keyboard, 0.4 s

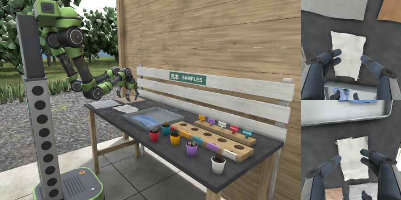R -158 403 1601, -5 100 -4, -80 -7 -59, 46, tips 0 -32 146, 12 31 146, -12 31 146. L -254 403 1731, -5 100 -4, 80 7 59, 46, tips 0 32 145, 12 -31 147, -12 -31 146. Base. Camera 1320, 0 25 97, 100 1 0

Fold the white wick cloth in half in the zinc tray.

R> a16 r13 s12 i2 l2 L> a17 r12 s12 i2 l2
